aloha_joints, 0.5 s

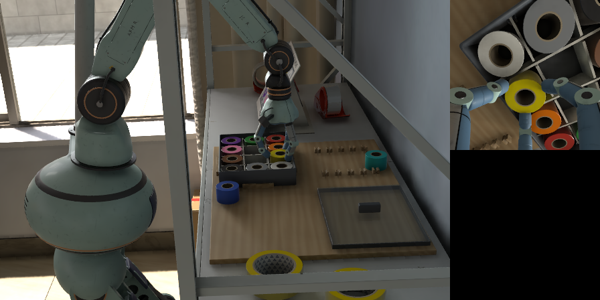R joints 11 17 117 2 38 -122, 402 -81 63, 0 0 -100, -34 94 0, 49, tips 0 -32 146, 28 16 146, -28 16 146. Torso joints 281. Base. Camera -1 -1599 736, 15 91 -39, 98 -19 -5
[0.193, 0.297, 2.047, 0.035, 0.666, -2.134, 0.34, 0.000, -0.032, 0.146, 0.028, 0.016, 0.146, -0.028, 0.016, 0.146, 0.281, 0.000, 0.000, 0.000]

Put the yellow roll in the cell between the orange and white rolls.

[0.193, 0.298, 2.050, 0.036, 0.661, -2.135, 0.24, 0.000, -0.026, 0.144, 0.020, 0.012, 0.143, -0.019, 0.012, 0.144, 0.281, 0.000, 0.000, 0.000]
